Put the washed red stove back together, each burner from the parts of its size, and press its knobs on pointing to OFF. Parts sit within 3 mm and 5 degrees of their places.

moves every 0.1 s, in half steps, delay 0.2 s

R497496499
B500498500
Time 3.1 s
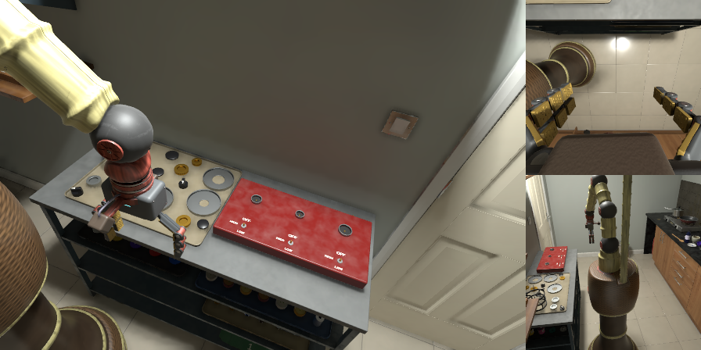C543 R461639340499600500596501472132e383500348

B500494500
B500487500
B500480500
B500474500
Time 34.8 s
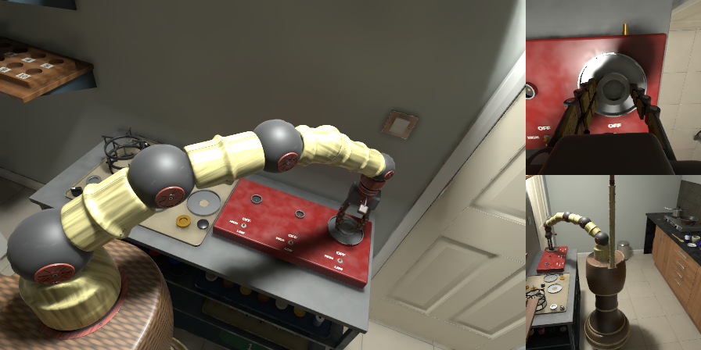C543 R607704416500600499595500468057e520592373

hold
R498514501
hold
hold
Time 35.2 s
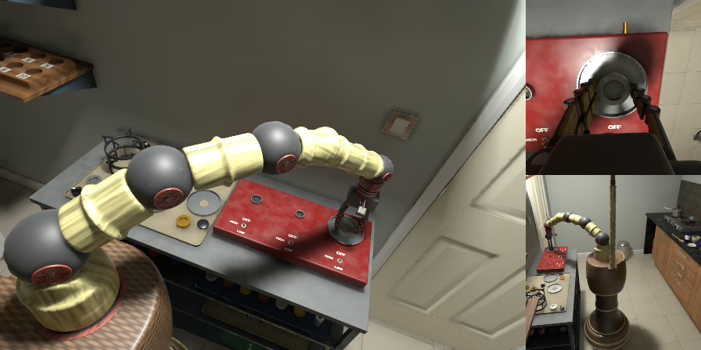C543 R607705416501600499595499468057e521594373

R498500501
R498492501
R498484501
R496478502
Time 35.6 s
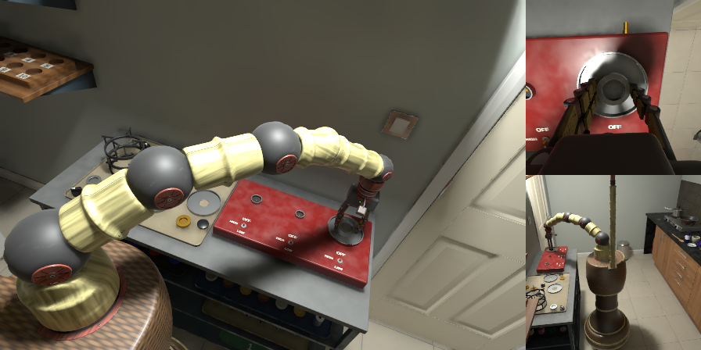C543 R607705416500600499595500468057e521594373

R496476502
hold
hold
hold
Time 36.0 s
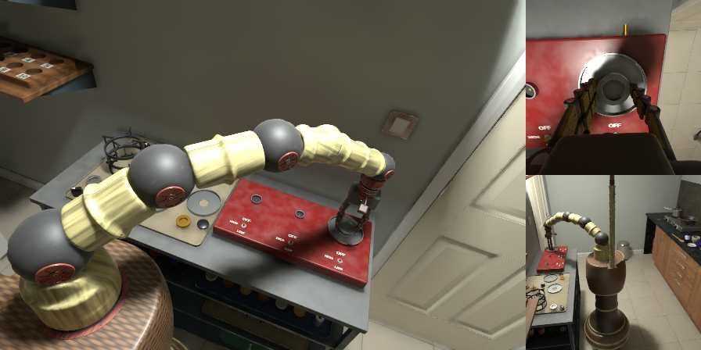C543 R607703417500600500595500468057e520592373

hold
hold
R496494496
R494494496
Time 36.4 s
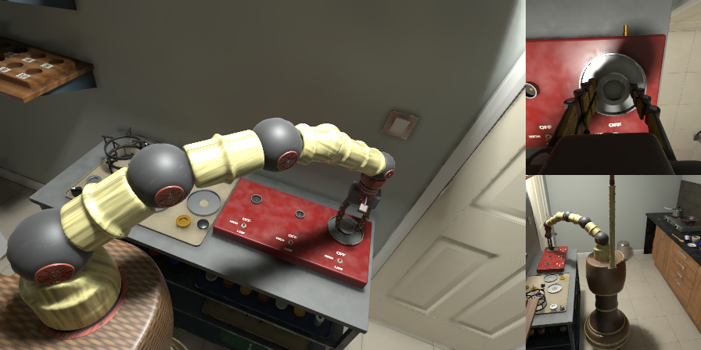C543 R607703417500600500595500468057e520591373

R494494496
hold
hold
R497502499
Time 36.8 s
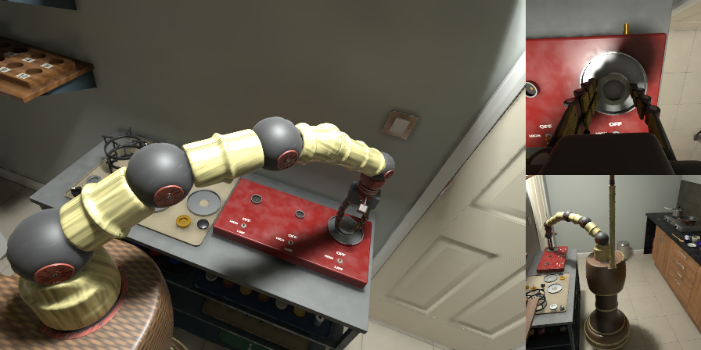C543 R607703416500600500595500468057e520591373

R497510499
R497516499
R497512499
R497510499
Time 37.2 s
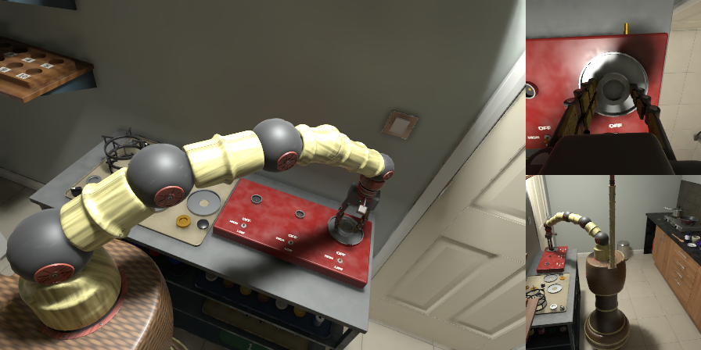C543 R607704416500600500595500468057e520592373

hold
hold
R496506500
R497506499
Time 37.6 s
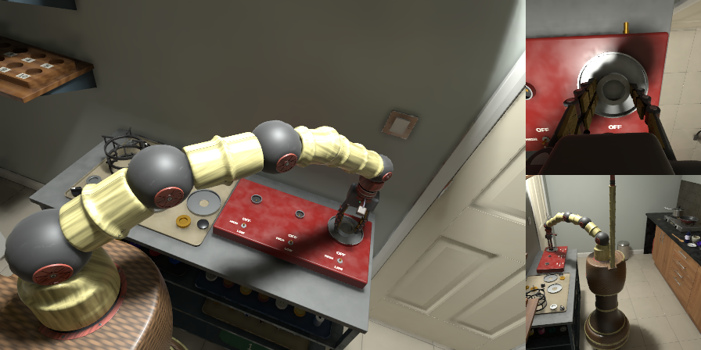C543 R607705416500600499595500468057e521593373

R496506497
R496504497
hold
R494504496
hold
R496502497
hold
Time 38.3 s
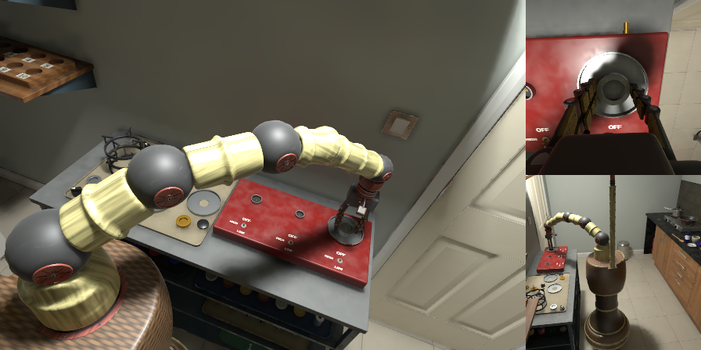C543 R607705416500600500595500468057e520593373

R496504496
R493504495
R492504497
R493504499
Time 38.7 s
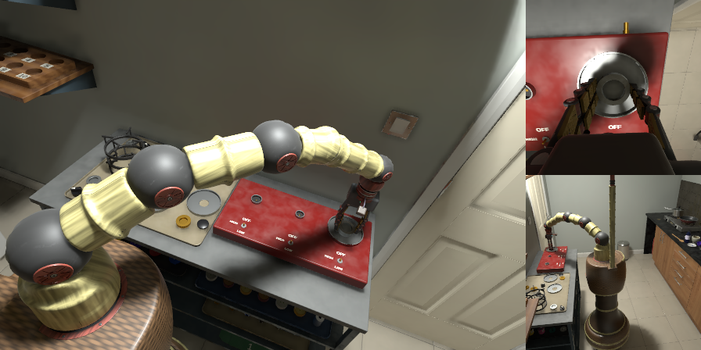C543 R607705416500600500595500468057e521593373

R495504498
R495504498
R496504500
hold
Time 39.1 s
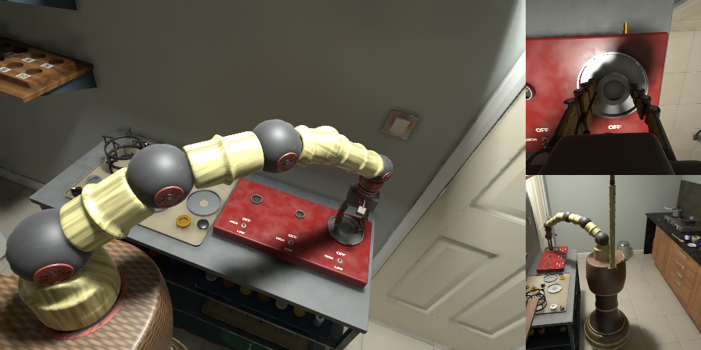C543 R607705416500600500595499468057e520593373

R497504499
R499504498
R498504496
hold
